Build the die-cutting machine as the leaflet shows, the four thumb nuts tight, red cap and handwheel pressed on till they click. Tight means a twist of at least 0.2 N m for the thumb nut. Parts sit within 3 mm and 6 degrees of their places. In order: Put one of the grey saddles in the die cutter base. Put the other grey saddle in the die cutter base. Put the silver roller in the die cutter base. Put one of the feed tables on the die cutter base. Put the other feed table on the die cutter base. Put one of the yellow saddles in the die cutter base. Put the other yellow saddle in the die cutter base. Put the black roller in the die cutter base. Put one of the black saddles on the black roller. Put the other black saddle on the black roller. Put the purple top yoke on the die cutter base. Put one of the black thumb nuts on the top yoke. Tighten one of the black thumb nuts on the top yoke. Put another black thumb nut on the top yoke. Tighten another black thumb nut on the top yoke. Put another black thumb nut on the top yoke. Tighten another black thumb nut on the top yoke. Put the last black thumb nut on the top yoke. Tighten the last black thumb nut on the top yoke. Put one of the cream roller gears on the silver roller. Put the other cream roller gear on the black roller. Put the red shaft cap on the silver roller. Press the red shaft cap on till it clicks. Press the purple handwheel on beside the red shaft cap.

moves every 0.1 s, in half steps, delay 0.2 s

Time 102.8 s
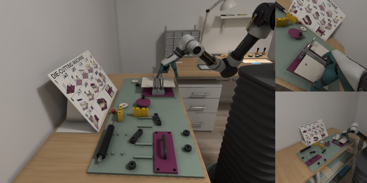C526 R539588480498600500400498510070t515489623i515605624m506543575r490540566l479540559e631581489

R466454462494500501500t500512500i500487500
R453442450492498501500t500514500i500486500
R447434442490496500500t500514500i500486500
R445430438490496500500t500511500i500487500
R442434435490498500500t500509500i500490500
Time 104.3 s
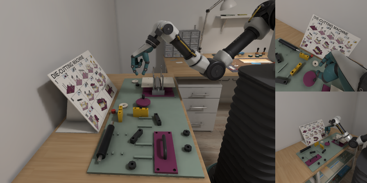C526 R495566433500596472400501503010t515529624i516565625m506543574r490540565l479539559e585563439

R447570442490498502500t500499500
R448576443490500502500
R453570447490500502500
R458566453490500502500
R468552467492500504500
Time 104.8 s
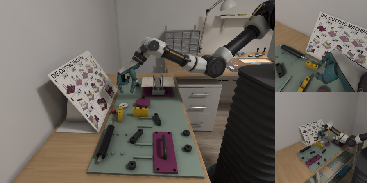C526 R480583417501593464400501500016t515525624i515569625m506543574r490540566l478539559e581557434

R482534481
R493516492
R500504497
hold
R503498500500500500500
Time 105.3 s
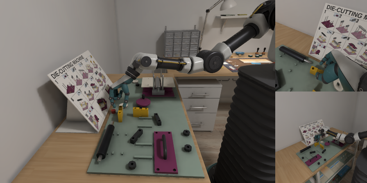C526 R474593410500591459400500500016t515525624i515569625m506543574r490540566l478539559e578553434

hold
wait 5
R504496498
hold
hold
hold
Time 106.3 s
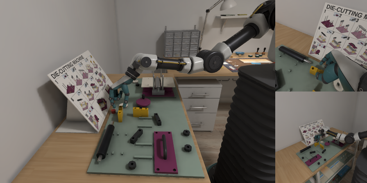C526 R474593410500591459400500500016t515525624i515569625m506543574r490540566l478539559e579553434

R504504498
R504512498
R506524499
R504530501
R504534498500498500500
R504526498
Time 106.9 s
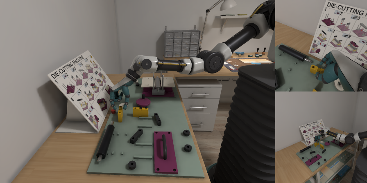C526 R475597410500591459400500500016t515525624i515569625m506543574r490540566l478539559e579554434

R503514500
R503506500
R501502498
Rm500501500
Rm500501501
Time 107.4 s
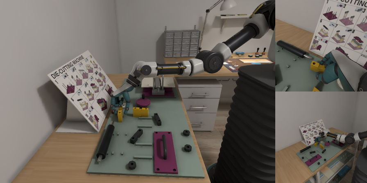C526 R475603410500591459400500499016t515525624i515569625m506543574r490540566l478539559e579553435

hold
hold
hold
hold
Rt500505500i500495500m500500501
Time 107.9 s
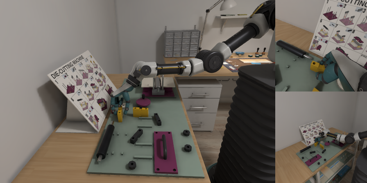C526 R474603410500591459400500499016t515525624i515569625m506544573r490540566l478539559e578553435

hold
Rt500505500i500495500
Rt500504500i500495500
Rt500504500i500495500
Rt500504500i500495500
Rt500505500i500498500
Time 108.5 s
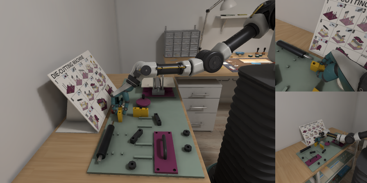C526 R474603410500591459400500499006t515532624i515562626m506544573r490540566l478539559e578553435

Rt500506498i501493498
Rt502516494i503483493m500500498r500500497l500500498
Rt503525489i505474488m500500497l501500497
R506498499500502500500t503527488i505474487m500500497r500500497
R507494498t503528488i505474488m500500497r500500497l501501498
R508488493500504500500t503524490i504477490m500500497r500500497l501500498
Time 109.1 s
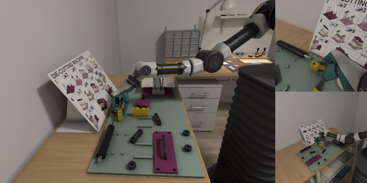C526 R474603410500591459400500499002t515534624i516558625m506544571r490540563l479539557e579553434

R510482490500510500500t502516495i502485495m500500497r500500497l500500498
R512480489500512500500t502512496i502488496m500500497r500500497l500500498
R510482490500510500500m500500497l500500498
R508486493502506501500t502515495i502484494m500500497r500501497l500501498
Rt502517494i502481493m500500497l500501498
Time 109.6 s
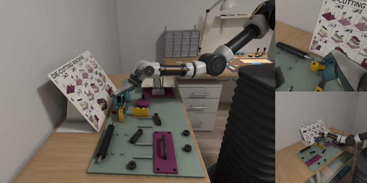C526 R476600409497591460400500506003t515534624i516560626m506544566r490540559l479540554e582557432

Rt503520493i503479491m500501498
Rt503523491i504477490r500501499l500501499
Rt504526489i505475488
R503496500t504527489i504474488r499502499
Ri502474487
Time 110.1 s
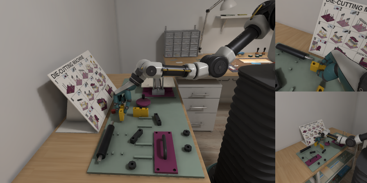C526 R477600408496592460400500508002t515534624i519559626m506545563r490541557l478541551e583558431

hold
hold
R501500498500504500500
R501504498499508502500
R501508496499512502500
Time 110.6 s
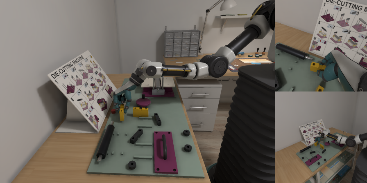C526 R477600409496592460400500508003t514534624i516558625m506545563r490543556l478542551e583558431

R500510497500512500500
R501508498500508500500t506527488i505475488
R503504500500504500500
R503500500
hold
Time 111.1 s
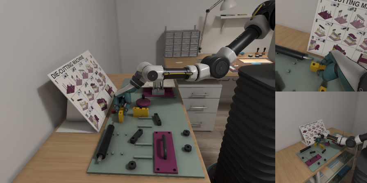C526 R476603408493591460401499517003t515534624i516559625m506545563r490543556l478542551e584559430

R501496498
hold
Rt503520493i504480492
Rt501507498i501493498
Rt500499500i499501500
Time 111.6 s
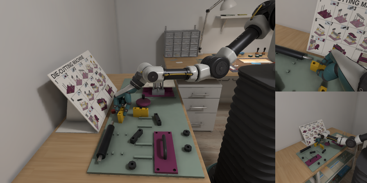C526 R476603408493591460401499517002t516534624i516559625m506545563r490543556l478542551e584559430

Rt500497500i498503500
Rt500496500i499505500
Rt500493500i500507500m500498503r500500503l501498502
Rt499495500m500499503r500499504l501497503
Rm500499507r500498507l500498505
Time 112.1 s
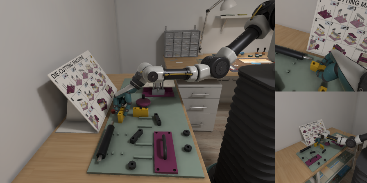C526 R476603408493591460401499517009t516530624i515564626m506545563r490543556l478542551e584559430

Rm500501505r500499504
Rm500500503r500501503l500500502
Rm500500502r500500502l501500502
Rm500500502r500500502
Rm500500502l501500502
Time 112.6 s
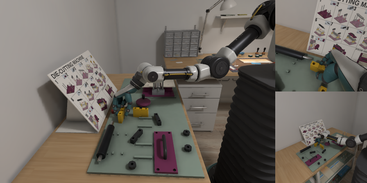C526 R476603408493591460401499517015t515526624i516568626m506543571r490541564l478539557e584559430

R501494498m500500502r500499501
R501486498m500500502r500499501l500500501
R503474500m500500502l500500501
R504454501r500500501
R508440506500498500500
R517436521500494500500
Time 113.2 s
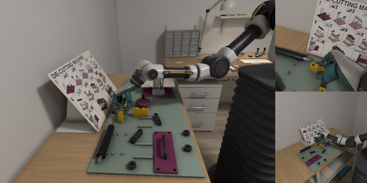C526 R476598409492591460401499517015t515526624i516568626m507543574r490540566l479539559e584559430

R529448541501488498500
R540466563500484500500
R547484576500480500500
R546500573498482499500
R536506557498484499500
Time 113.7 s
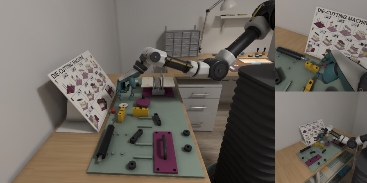C526 R484587421497591459400499506015t515526624i516568626m507543574r490541566l479539560e587565438

R524512537
R512512517501494498500
R506506502
hold
R503496500
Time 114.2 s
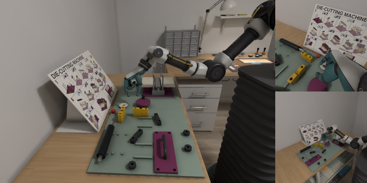C526 R489590430501591459400500498015t515526624i516568626m507543574r490541566l479539560e590569446

hold
hold
hold
B501500503
B503500511
B506500523
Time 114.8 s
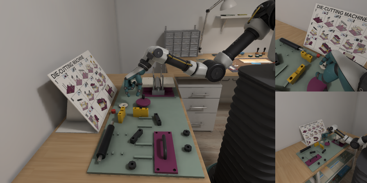C526 R489590431501591459400500498015t515526624i516568626m507543574r490541566l479539560e590569446

B508501536
B511501547
B514502557
B516502565
B517502571
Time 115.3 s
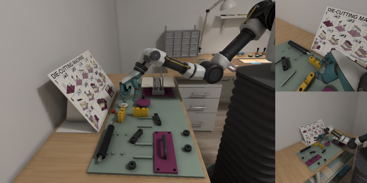C526 R484590409506591459401500486015t515526624i516568626m507543574r490541566l479539560e580569435

B518502575
B519503579
B519503579
B519502576
B518502572
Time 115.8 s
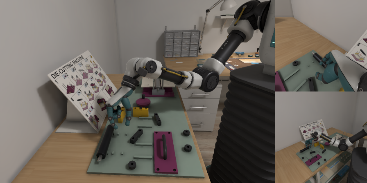C526 R480590360517591463409500459015t515526624i516568626m507543574r490541566l479539560e566569411

B516502567
B514502559
B512501549
B509501538
B506500526
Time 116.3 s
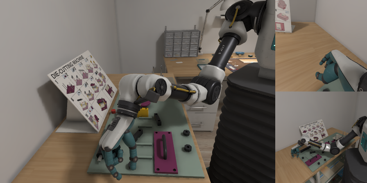C526 R489590317525591468421500438015t515526624i516568626m507543574r490541566l479539560e560569388

B503500514
hold
hold
hold
hold
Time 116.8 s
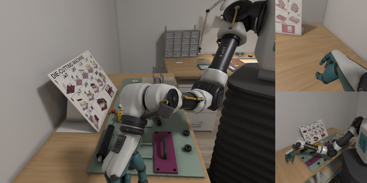C526 R493590306527591470426500433015t515526624i516568626m507543574r490541566l479539560e560569383

R502498501t500498500i499501500
R500496513500498500500t500486500i499513500
R499496527500494500500t500475500i500525500
R494496552500488500500t500476500i500524500
R491498575500484500500
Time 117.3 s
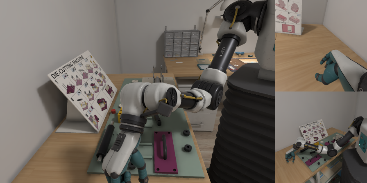C526 R493590308528591470427500432035t515513625i515582626m507543574r490541566l479539560e558570385

R486498594500480500500
R484498603500476500500
R484496606498476499500
R483498607500476497500
R484496606501476498500
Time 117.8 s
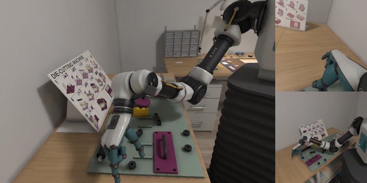C526 R489591333533591476440500420057t515498624i515596626m507543574r490541566l479539560e549573408

R484496606500476500500
R484498606498478499500
R484498606498478499500
R484498606500476500500
R484496606501476498500
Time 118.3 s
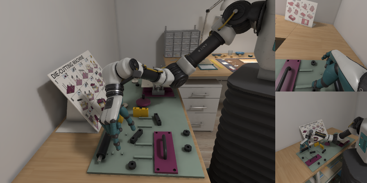C526 R484591361538591483459500409057t515498624i515596626m507543574r490541566l479539560e539566436

R484496606500476497500
R486498604498478499500
R484498606500478500500
R484496603500478500500
R489498591501480498500
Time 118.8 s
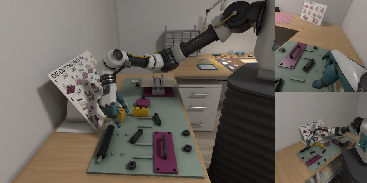C526 R479591390541591491479500402057t515498624i515596626m507543574r490541566l479539560e534552454

R493502576501482498500
R496504550500488500500
R499502527500494500500
R501500511
hold
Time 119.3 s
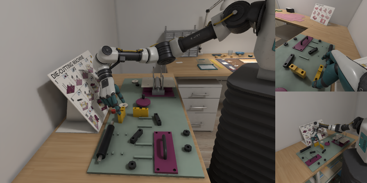C526 R476592407542591496492499400057t515498624i515596626m507543574r490541566l479539560e532547456

hold
hold
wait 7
R503502500500504500500
R503512500500508500500
R502524501502512501500
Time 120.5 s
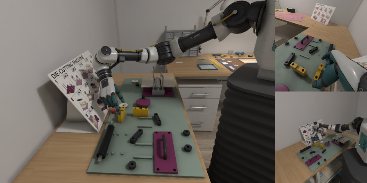C526 R476593407542591496492500400057t515498624i515596626m507543574r490541566l479539560e532547456

R500532503502514501500
R502532501
R503526500500504500500
R503516497
R501508498
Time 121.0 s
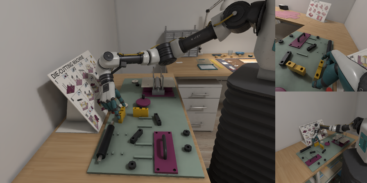C526 R476601408542591493483501401057t515498624i515596626m507543574r490541566l479539560e533550457

hold
hold
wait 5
Rt500506500i500497499
hold
Rt500505500i500496500
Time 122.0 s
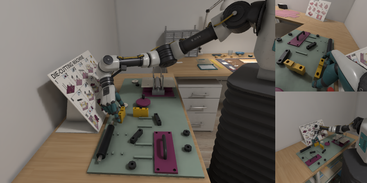C526 R475603407542591493483501402055t515499624i515595626m507543574r490541566l479539560e534550456

Rt500505500i500494500
Rt500505500i500494500
Rt500505500i500495500
Rt500505500i500495500
Rt501516500i501484500m500500498r500500498l500501498
Rt501527498i502473498m500500497r500500497l501500497
Rt502530496i503470496m500500497r500500497l501501497
